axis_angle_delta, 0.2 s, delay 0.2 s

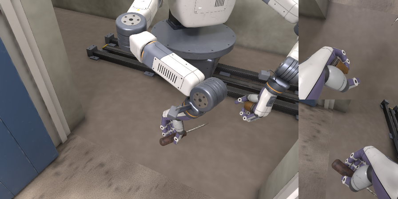R 594 -347 199, 24 -6 -97, -91 -35 -20, 16, tips 15 30 124, 23 62 125, 4 61 125, -13 60 121, -28 59 109. L 516 -27 170, -66 -28 -69, -75 19 64, 18, tips 23 -21 126, 22 -52 99, 3 -57 116, -12 -50 93, -19 -35 90. Base. Camera 977 -542 746, -71 22 -67, 29 96 1

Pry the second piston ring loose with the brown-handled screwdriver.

right position: -3.0 2.9 -0.5; rotation: 0.17 -0.11 -0.98 18.7; gripper: 0.1; thumb: 0.5 3.9 -2.0; index: -0.3 -2.5 -1.1; middle: 0.1 -1.0 -0.5; ring: 0.1 -0.5 -0.2; little: 0.0 0.0 0.0
left position: -0.5 -0.2 -0.5; rotation: 0.78 0.38 -0.49 9.7; gripper: 0.9; thumb: -1.2 -0.9 -0.3; index: 0.0 0.1 -0.1; middle: 0.0 0.0 0.0; ring: 0.0 0.2 -0.3; little: 0.1 0.1 -0.6
base: 0.0 0.0 0.0
